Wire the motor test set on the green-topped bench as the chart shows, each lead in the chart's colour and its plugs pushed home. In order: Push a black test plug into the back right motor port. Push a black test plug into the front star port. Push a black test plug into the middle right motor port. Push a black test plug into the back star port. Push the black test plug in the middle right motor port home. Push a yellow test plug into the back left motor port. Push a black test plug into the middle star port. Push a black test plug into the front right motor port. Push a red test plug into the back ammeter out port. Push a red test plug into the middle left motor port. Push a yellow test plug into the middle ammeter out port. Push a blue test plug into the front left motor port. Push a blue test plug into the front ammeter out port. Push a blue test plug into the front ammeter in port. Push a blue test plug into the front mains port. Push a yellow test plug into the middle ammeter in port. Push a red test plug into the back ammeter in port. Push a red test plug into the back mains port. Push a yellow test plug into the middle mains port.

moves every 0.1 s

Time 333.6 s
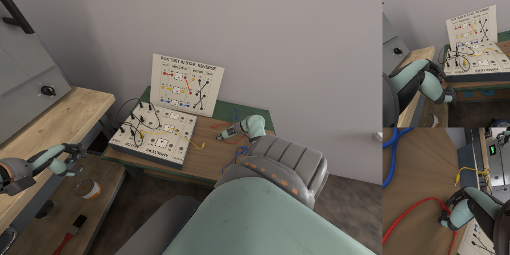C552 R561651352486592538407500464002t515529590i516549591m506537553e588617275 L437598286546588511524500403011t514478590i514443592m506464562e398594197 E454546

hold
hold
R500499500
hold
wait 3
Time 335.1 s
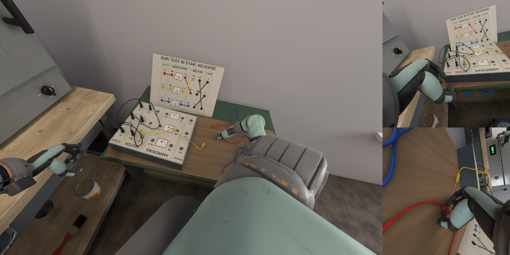C552 R561651353486592538407500464006t514527590i515552591m506537553e588617275 L437598286546588511524500403011t514478590i514443592m506464562e398594197 E454546

Rt500495500i499505500
Ri500501500
Rt500499499m500500501
Rt500501500i500499501m500499504
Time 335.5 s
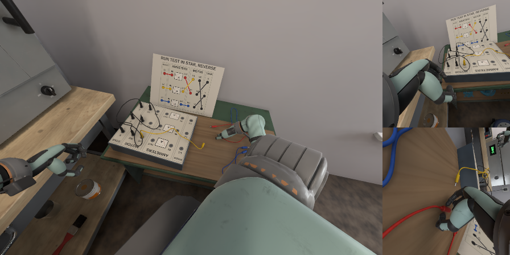C552 R561651353486592538407500464013t514521590i515556591m506537553e588617275 L437598286546588511524500403011t514478590i514443592m506464562e398594197 E454546

Rm500499506
Rm500499506
R500497499i499501500
R500489499
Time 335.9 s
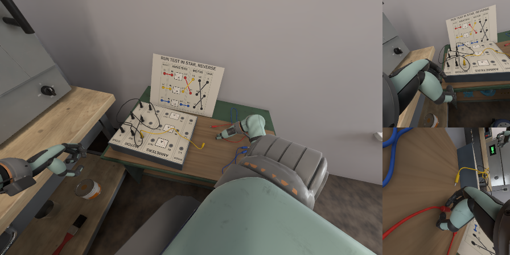C552 R561651353486592538407500464011t514523590i515556592m506536560e588616275 L437598286546588511524500403011t514478590i514443592m506464562e398594197 E454546

R500479499501499500500m500500502
R502475498504494502500
R503475497508489504500e509493501
R504483497511485506500e504497500
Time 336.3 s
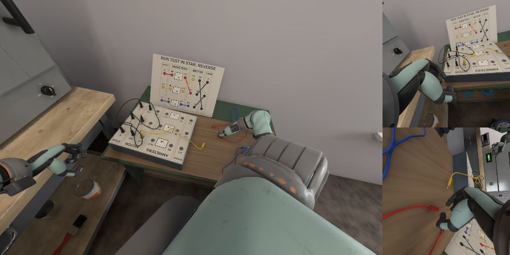C552 R561641352480588542410500456011t514523590i514557591m506536562e592613276 L437598286546588511524500403011t514478590i514443592m506464562e398595197 E454546

R504491497512482508500m500501501e502499502
R503495497511482508500e501499504
R503496498510483508500
R503496498509485507500
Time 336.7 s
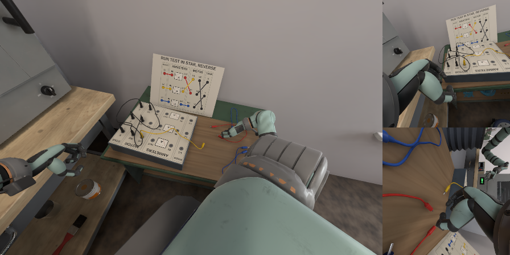C552 R562638352457577548425500433011t514523590i514557591m506537562e593612277 L437598286546588511524500403011t514478590i514443592m506464562e398594197 E454546

R502497498507488506500
R502499498505491505500
R502500498503494504500
R501499499502497502500
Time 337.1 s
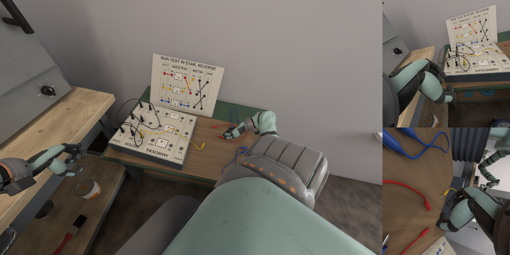C552 R563638351445569547435500424011t514523590i514557591m506537562e595611279 L437598286546588511524500403011t514478590i514443592m506464562e398595197 E454546

hold
hold
R498508499500495500500
R496518499500490500500
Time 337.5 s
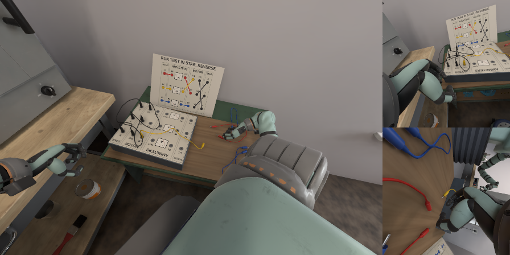C552 R562640351442568545439500421011t514523590i514557591m506537562e594611280 L437598286546588511524500403011t514478590i514443592m506464562e398595197 E454546

R496521500500490500500
R497521500500491500500
R498517499
R499512498500499499500
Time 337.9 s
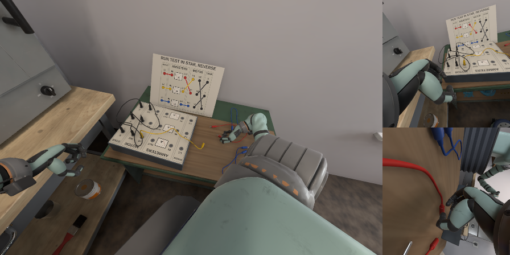C552 R561648351436568537450500414011t514523590i514557591m506537562e592612285 L437598286546588511524500403011t514478590i514443592m506464562e398594197 E454546

R500505498
hold
hold
hold
Rt501503501i500497501
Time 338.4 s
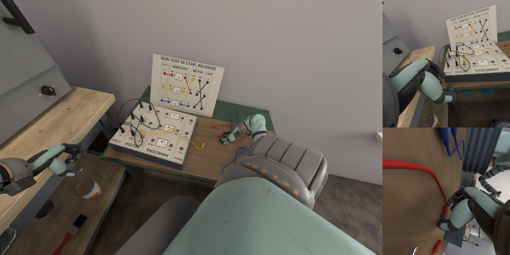C552 R561651351437568537450500414011t514523590i514557591m506537562e591612285 L437598286546588511524500403011t514478590i514443592m506464562e399595197 E454546

Rt501504501i500496501
R500501499i501495500
Rt501504500i501494500
hold
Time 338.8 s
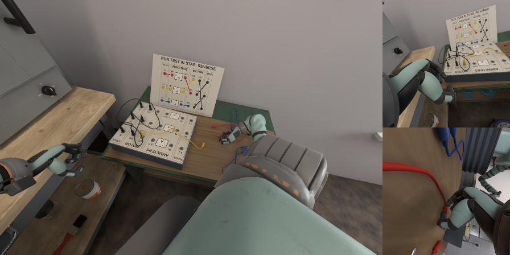C552 R561651351437568537450500414008t514525591i514555592m506537562e591612286 L437598286546588512524500403011t514478590i514443592m506464562e399595197 E454546

Ri501494500
Rt501497499i501494499
Ri501494499
Ri501494499
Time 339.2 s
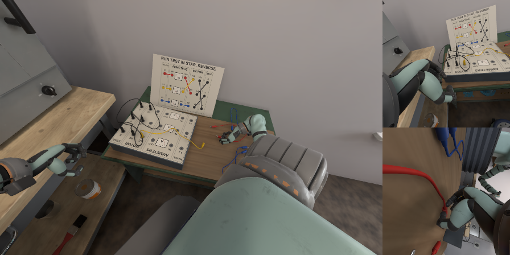C552 R561650351437568537450500414008t514525590i515554592m506537562e591612286 L437598286546588512524500403011t514478590i514443592m506464562e399595197 E454546

hold
Ri501494499
hold
Rt500501500i501498499
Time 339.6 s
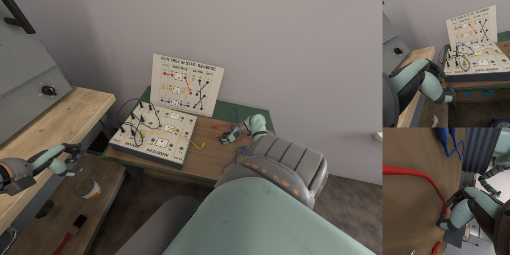C552 R561650351437568537450500414009t515523590i515553592m506537562e591612286 L437598286546588512524500403011t514478590i514443592m506464562e399595198 E454546

Rt500505499i501494497m500500498
Rt501508497i502490495m500500497
Rt501509497i502488495
Rm500500497
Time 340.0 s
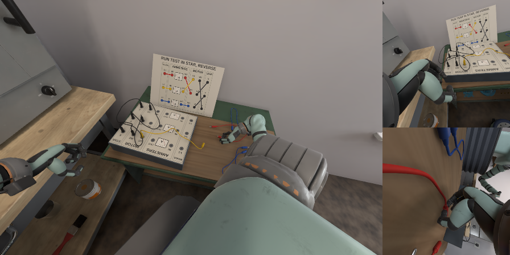C552 R561651351437568537450500414002t515529588i515550590m506537560e591612286 L437598286546588511524500403011t514478590i514443592m506464562e399595197 E454546

hold
Rt501506498m500500497
Ri502491496
Rt501507497i502490496m500500497
R501497500
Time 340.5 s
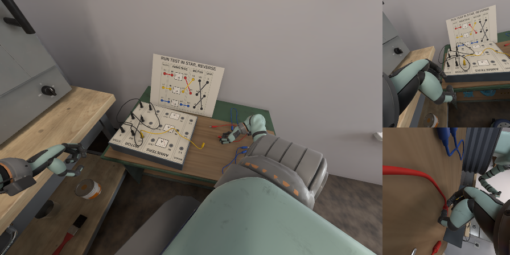C552 R561651351437568537450500414002t515529589i516550591m506537556e591612286 L437598286546588512524500403011t514478590i514443592m506464562e399595197 E454546

R500485500500501499500e504497499
R495470500498503497500i501490495m500500498e509493497
R485457496495508492500t500505498i500493496e514490494
R476449493491512488500t500506498i501492496m500501498e517486496
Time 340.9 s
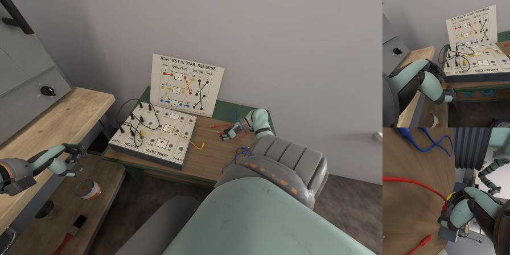C552 R559642351442572537446500416002t515529589i515549591m506537554e595610283 L436598286546588511524500403011t514478590i514443592m506464562e398595196 E454546

R471445492489514487500t501508496i502491495e520480506
R469446492487515487500e521473517
R467450492486516487500t501509496e519468527
R463460491485517487500i502490494e513468534
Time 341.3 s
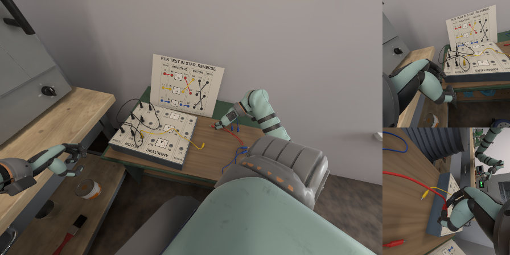C552 R545617348471590532427501432002t515528589i516549592m506538553e604598290 L436598286546588511524500403011t514478590i514443592m506464562e398595197 E454546

R459478489483517488500e503474537
R455491489482517490500e494480539
R454496489481518491500e488482540
R454497489480518491500e482484541
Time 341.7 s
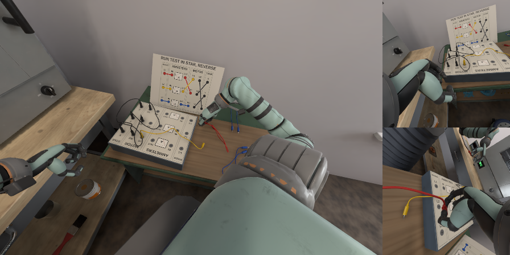C552 R526612342495599510411500454002t515529589i519548592m506538552e603587307 L437598286546588511524500403011t514478590i514443592m506464562e398594197 E454546

R455497489480517493500
R455498487480518494500
R456499481479518495500
R456499475479518497500e475506519
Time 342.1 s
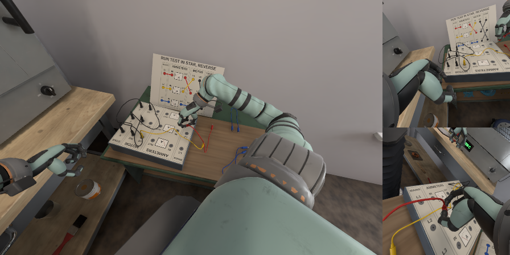C552 R507612335505598479402501479001t514529589i519548592m506538552e593582323 L437598286546588511524500403011t514478590i514443592m506464562e399594197 E454546

R455500471479518499500e475515512
R456500468478518501500e475520507
R456500468478518502500t503509496i499490494e476524502
R458504473479518503500e477528497
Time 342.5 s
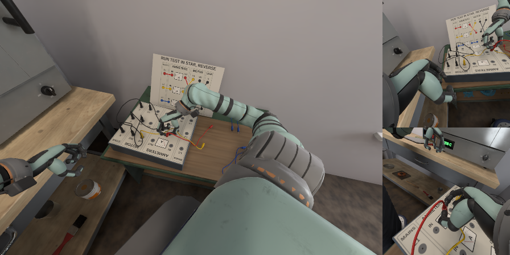C552 R490613323499587451400500503001t514529589i519548592m506538552e582589327 L437598286546588511524500403011t514478590i514443592m506464562e399594197 E454546

R464513486480517504500e480532489
R472520501482515504500i495490494e482532485
R481521515487511503500
R488519522493507503500
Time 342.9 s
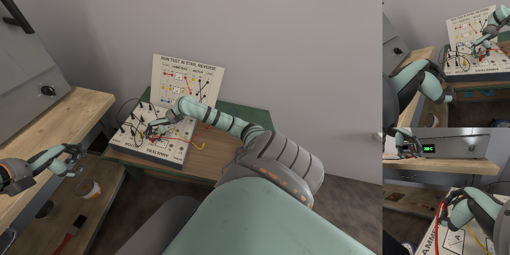C552 R475619319482570431403500526001t514529589i519548592m506538552e574601323 L437598286546588511524500403011t514478590i514443592m506464562e399594197 E454546

R491512520t501510496i501489494
R494505515
R497501507
R499499501
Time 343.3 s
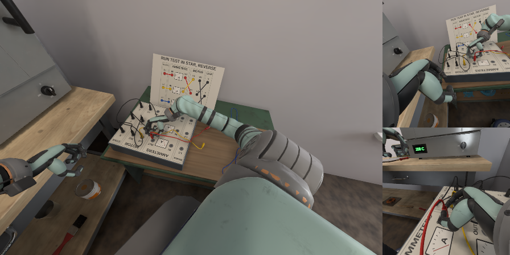C552 R471624328478566429404499529002t515528590i515548592m506538552e570603323 L437598286546588511524500403011t514478590i514443592m506464562e399594196 E454546

Rt501509496i502491495
Rt501506498i501493497
Rt501505498i501494497
hold
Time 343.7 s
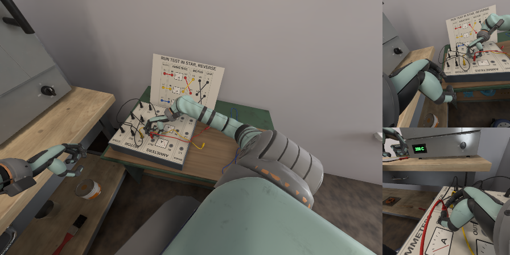C552 R471624328477567429405499530002t514528591i515548593m506538552e570603323 L437598286546588511524500403011t514478590i514443592m506464562e399594197 E454546

Rt501506498
hold
hold
hold
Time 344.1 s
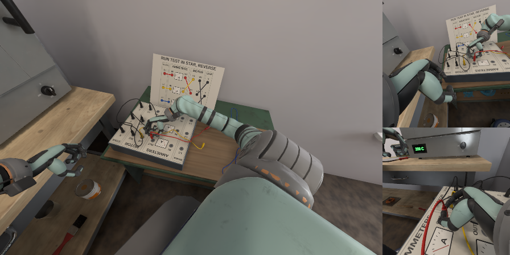C552 R471624328477567429405499530002t515528591i516548593m506538552e570603323 L437598286546588511524500403011t514478590i514443592m506464562e399594197 E454546

R500500500497500499500
R500502502494500499500
R500502501496500500500
R500502499
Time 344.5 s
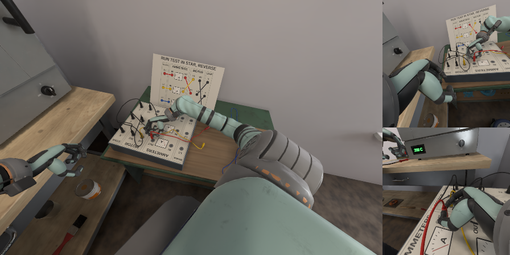C552 R471625328478563425405502530002t515528591i516548593m506538552e569603323 L437598286546588511524500403011t514478590i514443592m506464562e399594196 E454546

R501503499
R501504499
R500503499
R500502499
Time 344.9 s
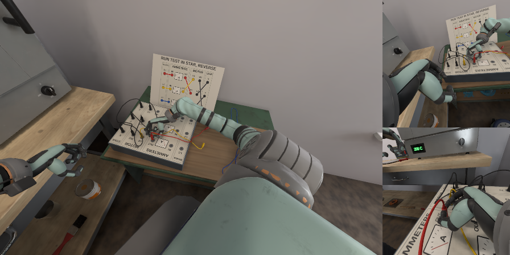C552 R471627328478563425405501530002t515528591i516548593m506538552e569604322 L437598286546588511524500403011t514478590i514443592m506464562e399594197 E454546

R500501499
Rt500507497i501493496
Rt500508496i501492495
Rt501509496i502491495
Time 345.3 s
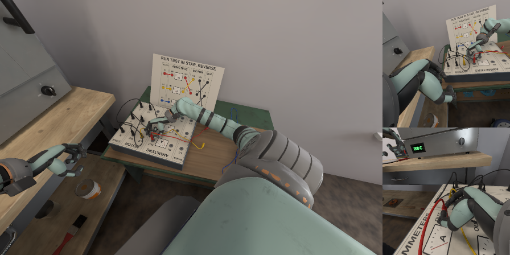C552 R471627329478563425405501530002t515528591i515548593m506538552e569604322 L437598286546588511524500403011t514478590i514443592m506464562e399595197 E454546

Rt501510495i502490494
hold
Rt501511495i501489494
Ri502489493
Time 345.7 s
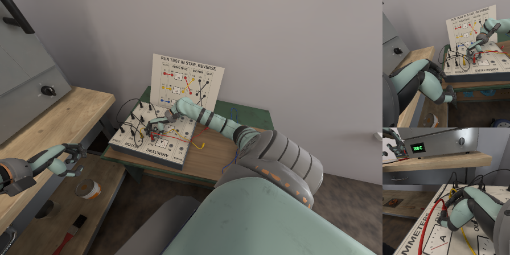C552 R471627328478563425405502530002t515528591i515548593m506538552e569604322 L437598286546588511524500403011t514478590i514443592m506464562e399595197 E454546

Rt501513494i503488493
R501501499t502518490i503483488m500500501
R501503499t502520488i503482486
R501504499
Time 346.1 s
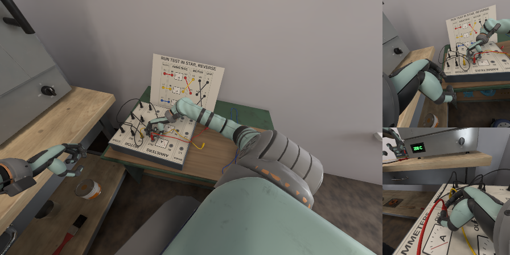C552 R471628329478563425405501530002t515528591i515548593m506538553e569604322 L437598286546588511524500403011t514478590i514443592m506464562e399595197 E454546

R501505499i504481486
R502504499m500500499
R502504499
R501504499
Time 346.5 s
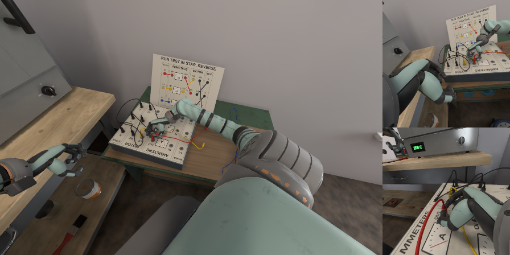C552 R471629329477563425405501530002t515528591i516548593m506538553e568605322 L437598286546588512524500403011t514478590i514443592m506464562e399595197 E454546

hold
hold
R501502498t501519489i503482487m500500501
R501500498t500512493i502489492m500499504
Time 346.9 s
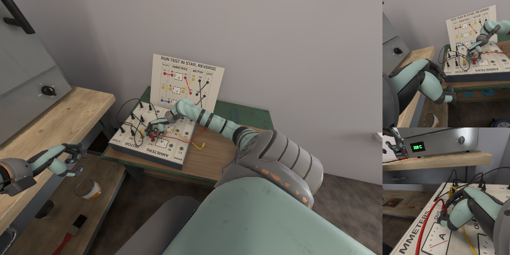C552 R471629329478563426405501530002t516528591i516547593m506538553e568605322 L437598286546588511524500403011t514478590i514443592m506464562e399595197 E454546

R500499499t499502498i500500497m500499505
R500498499t499497500i499506499m500499507
R500496498i499506499
R501493498t499497500i499506500m499500505
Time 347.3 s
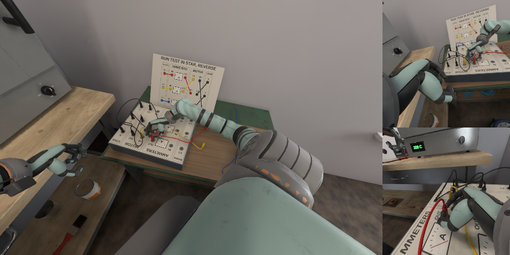C552 R471628328478563425405502530004t515527590i515551591m506537559e569605322 L437598286546588511524500403011t514478590i514443592m506464562e399594197 E454546

R501492498t500498500
R501491498t500499500
R500492498
R500495498
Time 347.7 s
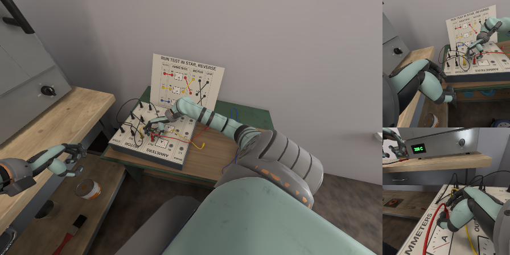C552 R471625328478563425405502530009t515525590i514555591m505537562e569603323 L437598286546588511524500403011t514478590i514443592m506464562e399594197 E454546

Rt500501500
Ri500500501
R500498499i500499501
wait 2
R500499499t500503500i501495499
R500500500i501494499
